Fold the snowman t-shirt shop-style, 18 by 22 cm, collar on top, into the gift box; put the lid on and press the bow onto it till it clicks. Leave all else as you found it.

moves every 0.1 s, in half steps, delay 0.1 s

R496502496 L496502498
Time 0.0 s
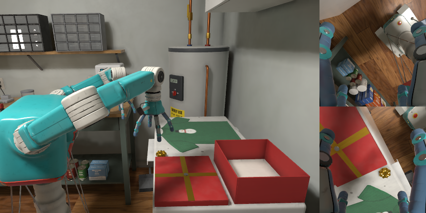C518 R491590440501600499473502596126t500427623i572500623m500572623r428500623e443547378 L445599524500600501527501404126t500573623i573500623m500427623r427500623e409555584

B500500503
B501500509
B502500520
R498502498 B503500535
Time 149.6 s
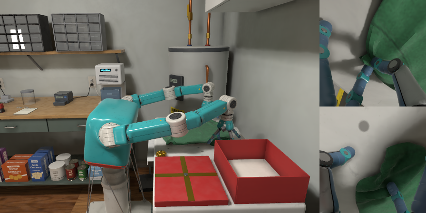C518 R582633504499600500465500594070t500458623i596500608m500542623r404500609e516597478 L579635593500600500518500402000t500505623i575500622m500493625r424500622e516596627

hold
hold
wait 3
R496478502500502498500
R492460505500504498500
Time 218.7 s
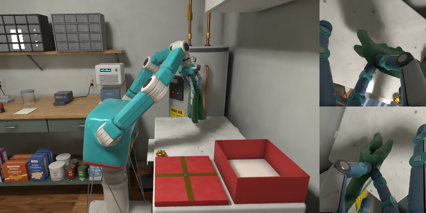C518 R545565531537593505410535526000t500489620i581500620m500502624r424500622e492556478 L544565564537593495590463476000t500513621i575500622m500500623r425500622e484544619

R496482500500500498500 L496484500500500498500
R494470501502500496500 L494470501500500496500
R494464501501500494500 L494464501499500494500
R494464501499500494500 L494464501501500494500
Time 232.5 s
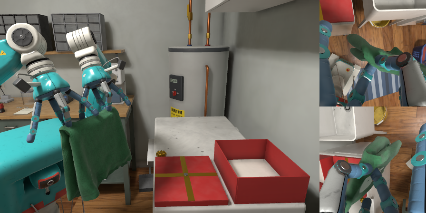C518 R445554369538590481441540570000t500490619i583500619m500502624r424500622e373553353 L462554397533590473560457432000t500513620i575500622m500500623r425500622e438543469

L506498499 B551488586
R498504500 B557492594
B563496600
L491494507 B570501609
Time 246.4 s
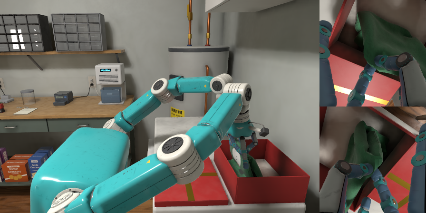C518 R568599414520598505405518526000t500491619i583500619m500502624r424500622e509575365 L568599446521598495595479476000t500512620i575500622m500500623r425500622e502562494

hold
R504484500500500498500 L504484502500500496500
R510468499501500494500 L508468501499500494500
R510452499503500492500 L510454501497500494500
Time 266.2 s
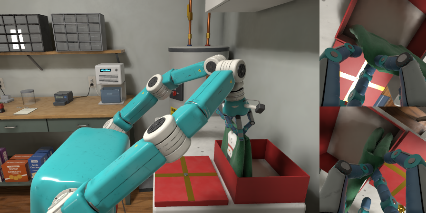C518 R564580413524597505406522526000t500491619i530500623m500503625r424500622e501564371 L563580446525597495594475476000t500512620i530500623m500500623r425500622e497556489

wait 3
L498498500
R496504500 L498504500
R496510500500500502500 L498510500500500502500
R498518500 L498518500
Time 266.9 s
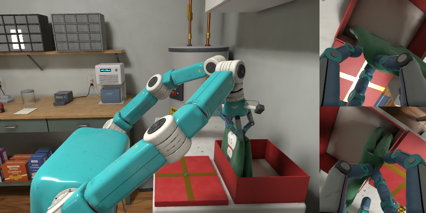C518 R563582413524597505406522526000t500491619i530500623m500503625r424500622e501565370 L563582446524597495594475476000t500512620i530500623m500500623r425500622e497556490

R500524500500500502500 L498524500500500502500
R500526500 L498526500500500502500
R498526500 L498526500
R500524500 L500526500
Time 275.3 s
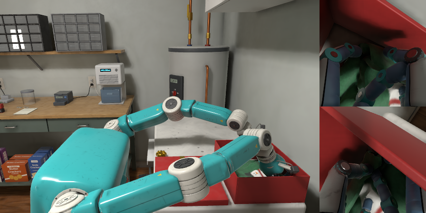C518 R606629413555583509420550532000t500491619i530500623m500502624r424500622e515594371 L606629446556583492578444472000t500530623i530500623m500537577r425500622e514582489

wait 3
Lt500498500
hold
Rt500502498
Rt500481504
hold
Rt500490502
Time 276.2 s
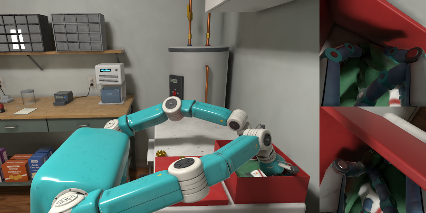C518 R606629413555583509420550532000t500475623i530500623m500478606r424500622e515594371 L605629446556583492578444472000t500530623i530500623m500537577r425500622e514582489

hold
hold
hold
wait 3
R504498500500500498500 L504498500500500498500
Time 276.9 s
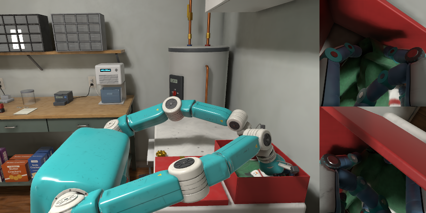C518 R606629413555583509420550532000t500470624i530500623m500462578r424500622e515594371 L605629446556583492578444472000t500530623i530500623m500537577r425500622e514582489

R510500499502502496500 L508500499500500496500
R510500499501502494500 L510500499500500496500
R508496499499500494500 L508496499500500496500
R502488500 L504488500500500496500
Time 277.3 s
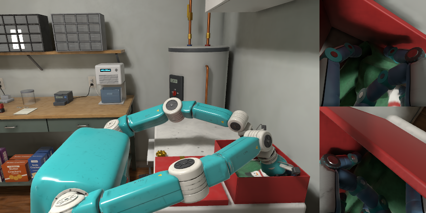C518 R608629413558581509422553533000t500470624i530500623m500462578r424500622e515595372 L608629446558581492577442472000t500530623i530500623m500537577r425500622e514584488

R498482502 L500480502
R498476500 L498476500
R498476500 L496476498
R496476500 L496478498500500502500
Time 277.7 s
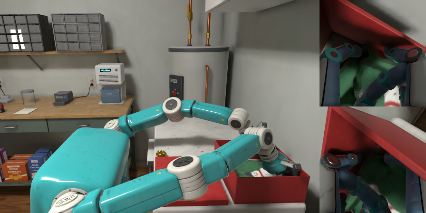C518 R608625413559581509422553532000t500470624i530500623m500462578r424500622e514594374 L608625446559580492576441472000t500530623i530500623m500537577r425500622e514582487

R496478500500500502500 L496478500
R494478499 L494478501
R492480501500500502500 L494478501500500502500
R494478497 L492480501
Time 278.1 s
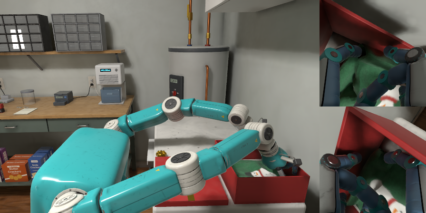C518 R607621413558581509421552533000t500470624i530500623m500462578r424500622e513592376 L607621446558581492577443472000t500530623i530500623m500537577r425500622e513581486

R492480501500500502500 L492482499
R490478501 L490480501
R488480501 L488478499500500502500
R490482497500500502500 L490480499
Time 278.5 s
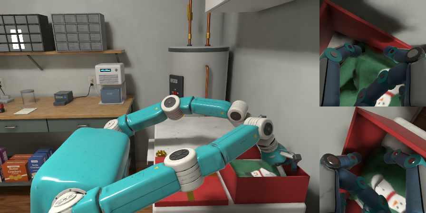C518 R606617413557582509421552533000t500470624i530500623m500462578r424500622e513590376 L605618446557582492578444472000t500530623i530500623m500537577r425500622e512579487

R490484499 L490484499
R490486503 L492488503
R492488499 L494488501500500502500
hold
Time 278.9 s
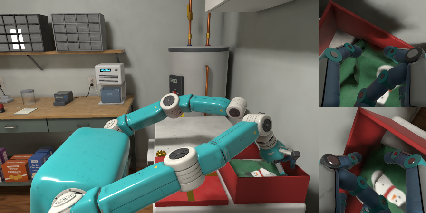C518 R604615413556582509420551533000t500470624i530500623m500462578r424500622e513588375 L604615446556582492578444472000t500530623i530500623m500537577r425500622e512578487

R498496500
hold
hold
R490484499498498502500 L490484501498500500500
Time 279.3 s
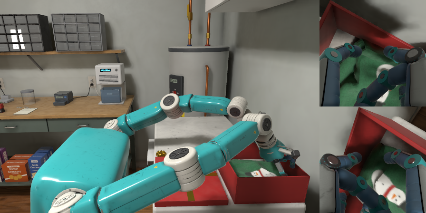C518 R604615413556582509420551533000t500470624i530500623m500462578r424500622e513588375 L604615446556583492578445472000t500530623i530500623m500537577r425500622e512578486

R482468498498498504500 L480468502498498502500
R475454495498496504500 L473454507499496506500
R470452487499496506500 L469452509497496508500
R468454481499494508500 L467454516495496509500
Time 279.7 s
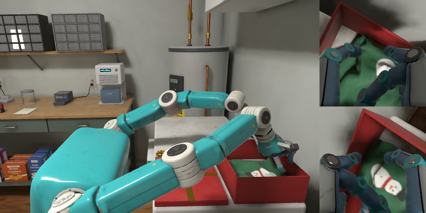C518 R600607412553584509418548530000t500470624i530500623m500462578r424500622e511584373 L599607447553585492581447475000t500530623i530500623m500537577r425500622e509573488

R467458477499492508500e494466466 L468458524493496509500
R471462471499492508500 L471462529493496509500
R474470467499492506500 L473470533493494509500
R481478470501492506500 L479478530495496507500
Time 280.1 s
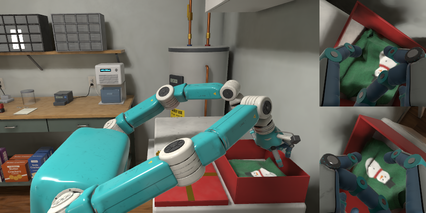C518 R594600406547587511413544524000t500470624i530500623m500462578r424500622e510577365 L593600453548587490585451481000t500530623i530500623m500537577r425500622e507568495

R485484475 L484484522496498504500
R491490487500498502500 L491490513498498502500
R495496494
hold
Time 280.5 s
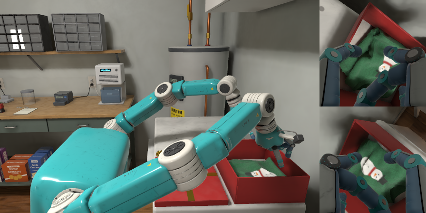C518 R592598403545588512412542523000t500470624i530500623m500462578r424500622e510576360 L591598456546588489586453483000t500530623i530500623m500537577r425500622e506567498

hold
R491492493500498502500t500513500i527500503m500503503r484500491 L493494507498500502500t500488500i527500503m500496506r483500490
R484488486500496504500i560500490m500525531 L487492513497498506500t500487500i560500490m500473534
R477486476501494506500i556500488m500550543r487500492 L480488522495496509500i556500488m500448545r486500491
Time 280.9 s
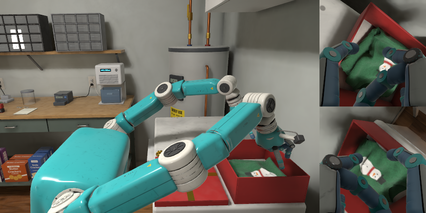C518 R590597401544589513411540521000t500476624i556500626m500466582r413500616e509576358 L590598458544589488588455484000t500523624i556500626m500533583r413500616e505567499

R473486471501492506500t500507499r493500495 L477488527493494509500t500494499m500455538r491500494
R471486469501490508500m500537528r496500496 L475488531493494511500i514500492m500462526r494500495
R469488469499490508500i507500494m500522510r497500497 L475490531493494511500i509500493m500481508
R467492471501492508500i505500495r497500497 L475494529493494511500
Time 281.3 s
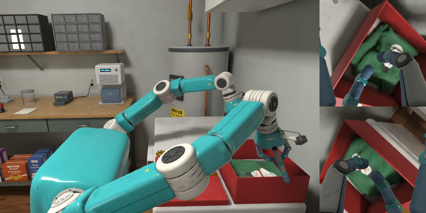C518 R584595395538591516408536515014t500483624i591500613m500510621r408500613e508574349 L585596464538591485591461490016t500517623i592500612m500488621r405500609e503565506

R467496471501492510500i505500496r498500498 L475494531493494511500
R467498471501490510500 L475496529493494511500m500498501e487492528
R467498475499486510500m500501500 L475500529491492513500
R467500477499488508500 L475502529493490513500
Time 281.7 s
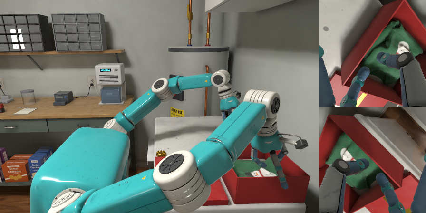C518 R577595389530594519405529508020t500483623i596500608m500517623r410500614e507574341 L580596470531593482595468497020t500517623i596500609m500484623r404500608e501564512

R470502481501490508500r496500497 L479504526493492513500
R476502484501492506500 L482504520495494511500
R483500488500494504500 L487502513497496506500
Rr497500497 L493500507
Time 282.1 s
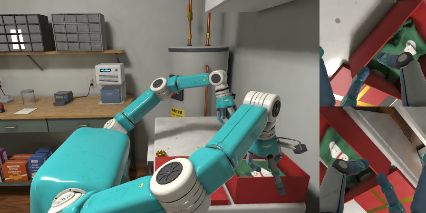C518 R572596385525595521403525502020t500483623i596500608m500517623r407500611e506575335 L576597475525595480597475503020t500517623i596500609m500483623r404500608e500564517

R496498498r497500497
Rr497500497
hold
L498496498
R498496500 L503496490
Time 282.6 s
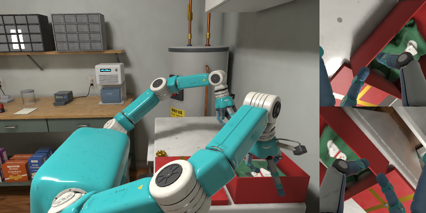C518 R572596385524595521403524502020t500483623i596500608m500517623r407500611e505575335 L576598475525595479597476503020t500517623i596500609m500483623r404500608e500564517

L508494477498502502500
L512494464496502502500
L516494458496504500500
L515496454496504500500
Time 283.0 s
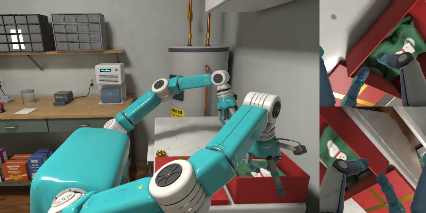C518 R572596385524595521403524502020t500483623i596500608m500517623r407500611e505575335 L579597469523595478597477502020t500517623i596500609m500483623r404500608e503566510

L513496452496504502500
L511496453496504502500
L509496455496504502500
L505496455494504503500
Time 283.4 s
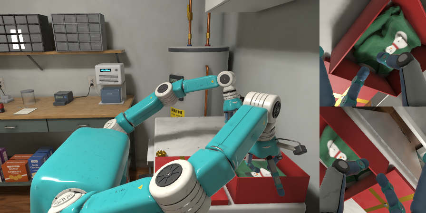C518 R572596385524595521403524502020t500483623i596500608m500517623r407500611e505575335 L582597459521594474598479500020t500517623i596500609m500483623r404500608e507569498

L501496454494504503500
L499500452494506501500
L496504448492508503500
L497508450490508505500
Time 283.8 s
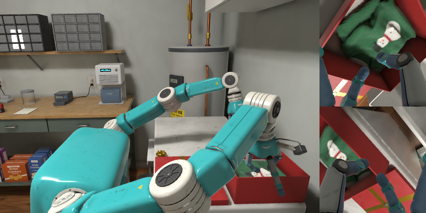C518 R572596385524595521403524502020t500483623i596500608m500517623r407500611e505575335 L582597448518593469598480497020t500517623i596500609m500483623r404500608e509573488

L497514452490508505500
L496520466490506503500
L496524482494506501500
L499532494
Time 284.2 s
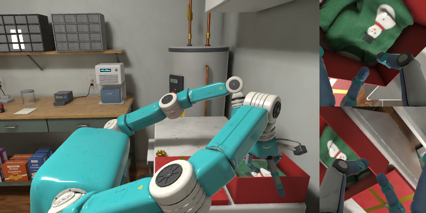C518 R572596385524595521403524502020t500483623i596500608m500517623r407500611e505575335 L582601439513592462598483493020t500517623i596500609m500483623r404500608e511576485

L499542494498500500500
L500550496
L500550500
L498548500
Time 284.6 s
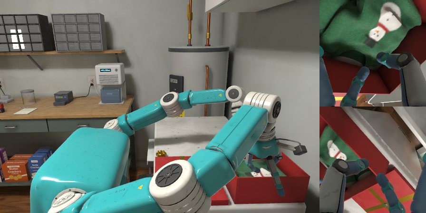C518 R572596385524595521403524502020t500483623i596500608m500517623r407500611e505575335 L582612439512591461598483492020t500517623i596500609m500483623r404500608e512578493

L498546500
L498542500
L498536500
L498528502e503502506
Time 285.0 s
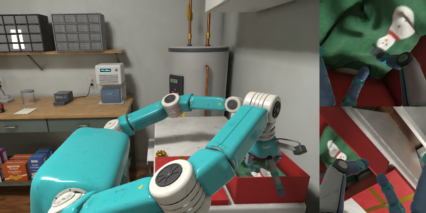C518 R572596385524595521403524502020t500483623i596500608m500517623r407500611e505575335 L582622438513591461598483492020t500517623i596500609m500483623r404500608e513581497

L498518502e502500502
L498506500
L498500500
hold
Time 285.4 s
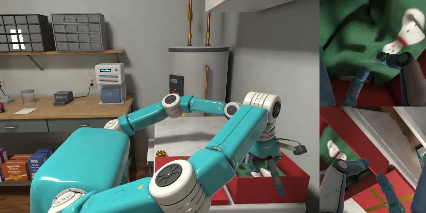C518 R572596385524595521403524502020t500483623i596500608m500517623r407500611e505575335 L582626439512591461598483492020t500517623i596500609m500483623r404500608e513581498

hold
L498500500
L498506500
L500510500
L500512500
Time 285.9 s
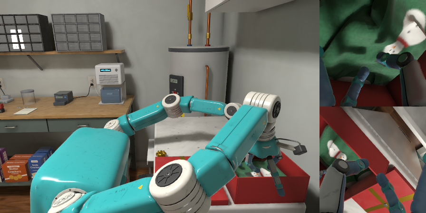C518 R572596385524595521403524502020t500483623i596500608m500517623r407500611e505575335 L582627439513591461598483492020t500517623i596500609m500483623r404500608e514582498

L498510500
L496506500
L498502496
L497498490
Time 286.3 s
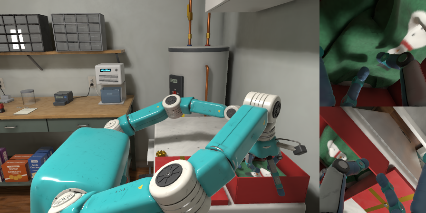C518 R572596385524595521403524502020t500483623i596500608m500517623r407500611e505575335 L582629439513591461598483492020t500517623i596500609m500483623r404500608e514582499

L495498487
L494496485
L494496485498500500500
L495494487
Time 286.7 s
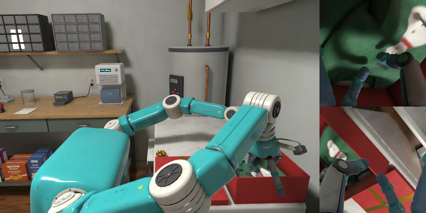C518 R572596385524595521403524502020t500483623i596500608m500517623r407500611e505575335 L581630436513591461598483492020t500517623i596500609m500483623r404500608e514582497

L493496489496500500500
L493494487
L493494489498500500500
L493494487498500500500
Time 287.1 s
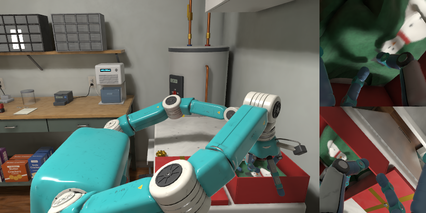C518 R572596385524595521403524502020t500483623i596500608m500517623r407500611e505575335 L580629433512590459598483493020t500517623i596500608m500483623r404500608e514582497

L493494487496500500500
L493494487
L495494488496498500500
L495494488
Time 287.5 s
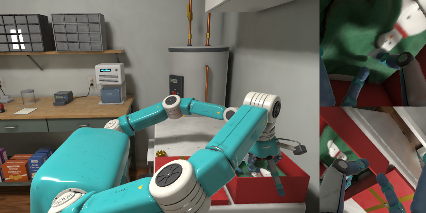C518 R572596385524595521403524502020t500483623i596500608m500517623r407500611e505575335 L579628430512590457598483493020t500517623i596500608m500483623r404500608e514582496

L495494488498500500500
L495494488498500500500
L497496492
L497496494498500500500
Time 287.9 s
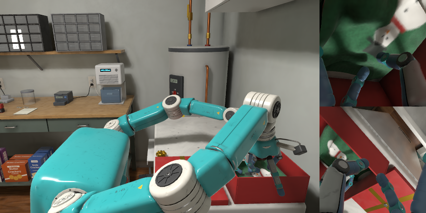C518 R572596385524595521403524502020t500483623i596500608m500517623r407500611e505575335 L578628428512589456598484494020t500517623i597500608m500483623r404500608e514582495

Li499500500
hold
hold
hold
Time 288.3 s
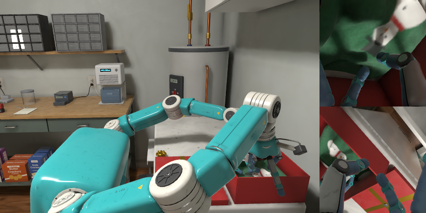C518 R572596385524595521403524502020t500483623i596500608m500517623r407500611e505575335 L578628427512589455598484494020t500517623i596500608m500483623r404500608e514582495

Li499500500
Li499500501
Li498500501
Li499500501
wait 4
Li500500501
hold
L496494502i501500499
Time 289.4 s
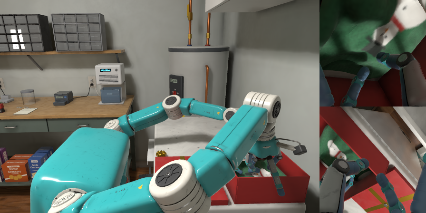C518 R572596385524595521403524502020t500483623i596500608m500517623r407500611e505575335 L578628427512589455599484494020t500517623i595500609m500483623r404500608e514582495

L497488510i501500499
L500478514
L500466514
L500456514
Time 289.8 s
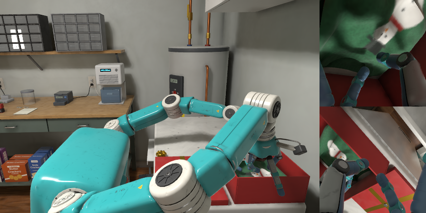C518 R572596385524595521403524502020t500483623i596500608m500517623r407500611e505575335 L578624430512588455599484494020t500517623i596500608m500483623r404500608e513581496

L500454514
L502454514502498498500
L501450512
L501448512504498500500
